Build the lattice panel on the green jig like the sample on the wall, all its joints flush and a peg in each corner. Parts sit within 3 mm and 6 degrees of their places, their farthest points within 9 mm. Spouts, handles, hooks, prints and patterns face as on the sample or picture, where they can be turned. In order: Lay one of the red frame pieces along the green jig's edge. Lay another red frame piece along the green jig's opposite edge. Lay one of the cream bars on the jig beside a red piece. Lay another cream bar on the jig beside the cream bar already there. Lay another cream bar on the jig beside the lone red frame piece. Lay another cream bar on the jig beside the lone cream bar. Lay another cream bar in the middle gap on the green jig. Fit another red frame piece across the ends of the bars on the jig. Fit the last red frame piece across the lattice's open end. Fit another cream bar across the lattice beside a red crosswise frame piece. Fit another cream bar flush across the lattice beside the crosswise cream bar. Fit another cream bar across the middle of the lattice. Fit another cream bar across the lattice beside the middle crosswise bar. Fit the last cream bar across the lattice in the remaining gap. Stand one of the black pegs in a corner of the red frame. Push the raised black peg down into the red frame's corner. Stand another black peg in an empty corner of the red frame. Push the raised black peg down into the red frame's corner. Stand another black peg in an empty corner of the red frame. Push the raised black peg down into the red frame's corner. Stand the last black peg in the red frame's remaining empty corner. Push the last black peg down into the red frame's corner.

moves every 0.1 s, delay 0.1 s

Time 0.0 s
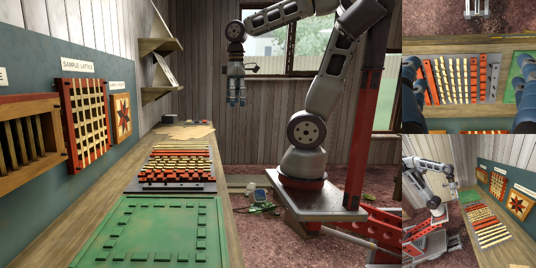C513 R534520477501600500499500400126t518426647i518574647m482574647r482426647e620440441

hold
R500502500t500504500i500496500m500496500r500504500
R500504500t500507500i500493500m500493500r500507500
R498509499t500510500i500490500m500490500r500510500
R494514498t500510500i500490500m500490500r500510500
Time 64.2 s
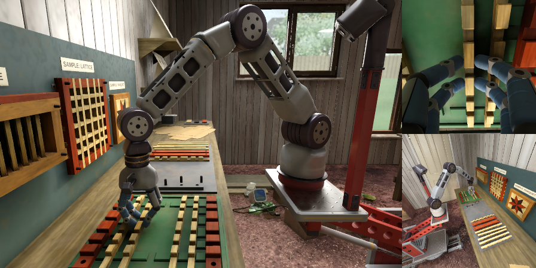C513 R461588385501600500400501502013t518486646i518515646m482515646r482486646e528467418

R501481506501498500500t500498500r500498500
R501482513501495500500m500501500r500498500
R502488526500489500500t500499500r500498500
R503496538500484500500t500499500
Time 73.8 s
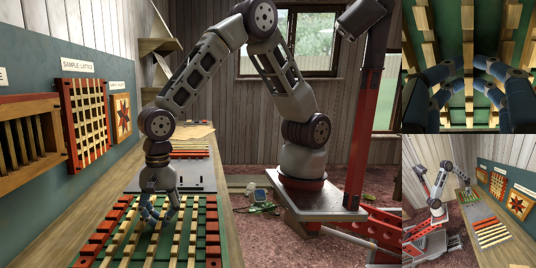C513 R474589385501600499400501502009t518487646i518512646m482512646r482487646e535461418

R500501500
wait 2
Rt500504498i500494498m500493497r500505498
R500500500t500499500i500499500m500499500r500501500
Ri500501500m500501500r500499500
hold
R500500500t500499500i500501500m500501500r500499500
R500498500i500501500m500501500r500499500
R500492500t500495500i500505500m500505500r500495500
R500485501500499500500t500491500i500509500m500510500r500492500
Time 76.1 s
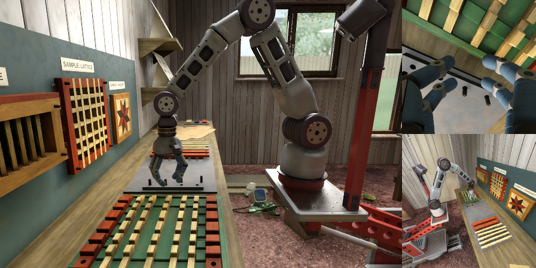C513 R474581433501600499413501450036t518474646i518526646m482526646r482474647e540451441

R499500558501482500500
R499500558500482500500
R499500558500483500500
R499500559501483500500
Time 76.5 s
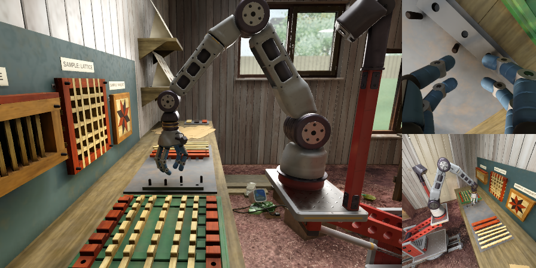C513 R474581456501600499429500430036t518474646i518526646m482526646r482474647e540451452

R499500559501482500500
R499500559501482500500
R499500558501482500500
R500500558501482500500
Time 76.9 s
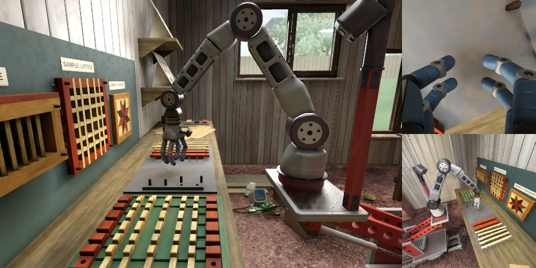C513 R474581480501600499448500415036t518474646i518526646m482526646r482474647e540452463

R500500558500483500500
R500500559500483500500
R499500558501482500500
R499500558501482501500
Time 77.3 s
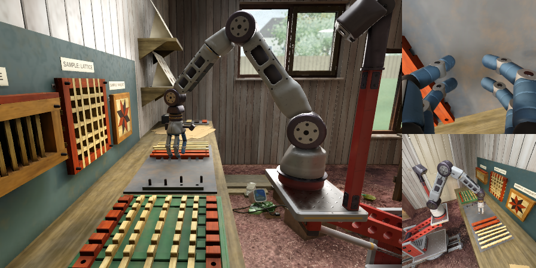C513 R474581504501600499470499405036t518474646i518526646m482526646r482474647e539455474

R499500553501482501500
R500500546500483500500
R500500532501487500500
R500501520501492500500
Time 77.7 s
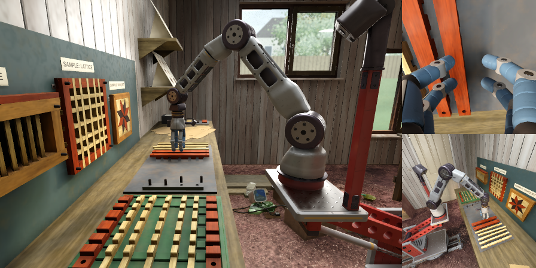C513 R474581524501600499494499400036t518474646i518526646m482526646r482474647e537459484

R499508509
R499515503
R500512500500500500500
R500505499
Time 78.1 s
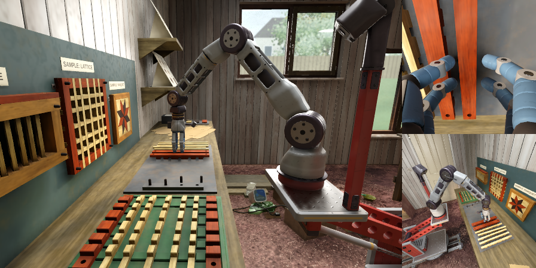C513 R474584528501600500499500400036t518474646i518526646m482526646r482474647e536462488

hold
hold
R501505500
R502511500
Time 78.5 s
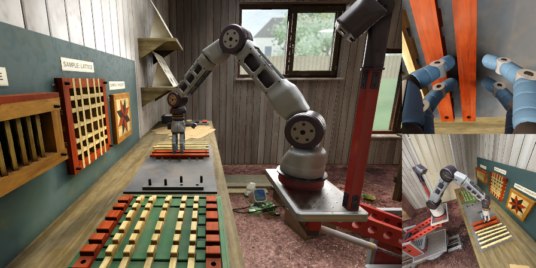C513 R474585528501600500499500400036t518474646i518526646m482526646r482474647e535462488

R502514500
R501512500
R500508499
R500504497
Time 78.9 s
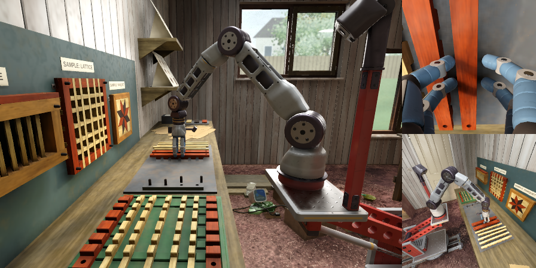C513 R474590528501600500499500400036t518474646i518526646m482526646r482474647e534464489

R499502498
R499502500
hold
hold
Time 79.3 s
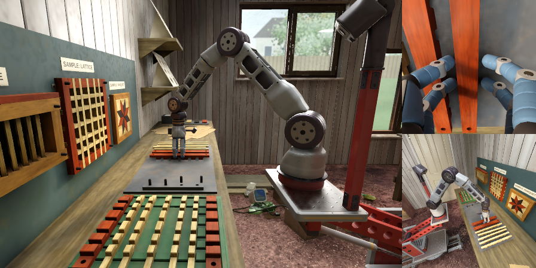C513 R474591527501600500499500400036t518474646i518526646m482526646r482474647e533464489

hold
R500499501t500502500i500497500m500497500r500504500
Rt500504500i500496500m500496500r500505500
Rm500496500r500505500
R500500501t500504500i500496500m500496500r500505500
R500499501t500504500i500496500m500499500r500501500
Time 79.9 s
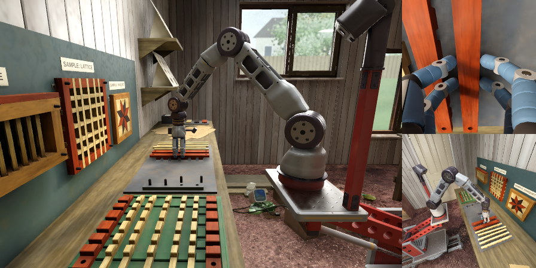C513 R474591528501600500499500400030t518477646i518523646m482523646r482477647e533464489

R500496501t500501500i500498500m500498500r500503499
R500487500t500503499i500493498m500492498r500508497
R501477499t500507498i500488496m500487496r500513496
R501472494t500508497i500487495m500486495r500514495
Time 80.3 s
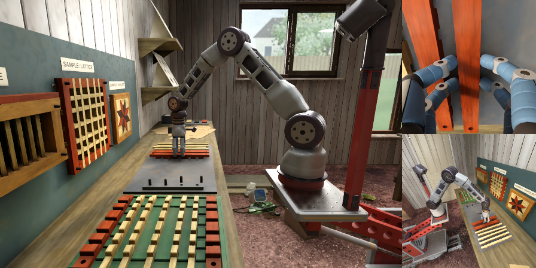C513 R474589528501600500499500400028t518478647i518522647m482522647r482478647e534464489

R500473487i500488496
R500482474
R500492462
R500499451
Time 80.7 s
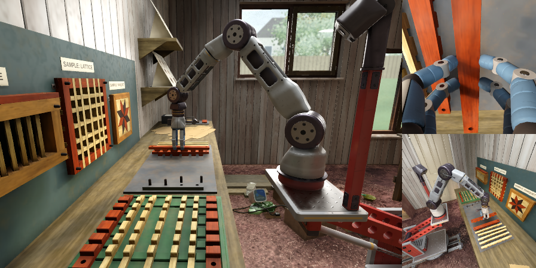C513 R474579523501600500499500400026t518479646i518521646m482521646r482479646e538458484

R500501446
R500500443
R500500442
R500499442
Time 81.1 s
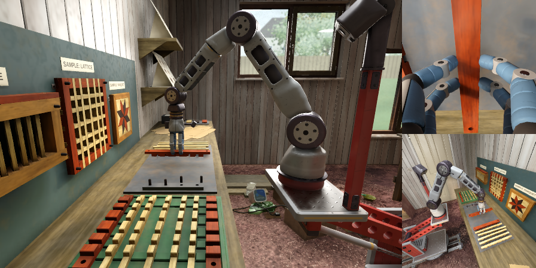C513 R474579502501600500499500400026t518479646i518521646m482521646r482479646e540454473

R500500442
R500500442
R500500442
R500499442499501500500
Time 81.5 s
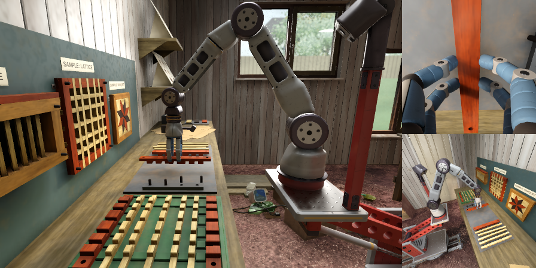C513 R474579478501600501499501400026t518479646i518521646m482521646r482479646e541451462

R500499442
R500500442
R500500442
R500500442
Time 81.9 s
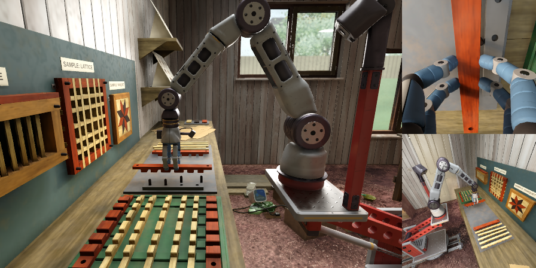C513 R474579454501600500498500400026t518479646i518521646m482521646r482479646e542450452

R500500442
R500500443
R500499443
R500499442
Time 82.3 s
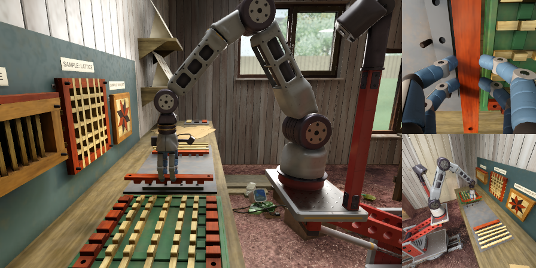C513 R473579431501600501498501400026t518479646i518521646m482521646r482479646e541451442

R500499442
R500500442
R500499442
R500500442
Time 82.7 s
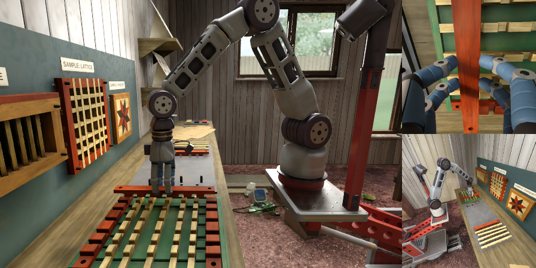C513 R473579408501600501498501400026t518479646i518521646m482521646r482479646e540453431

R500499443
R501500443
R500499442
R500500442
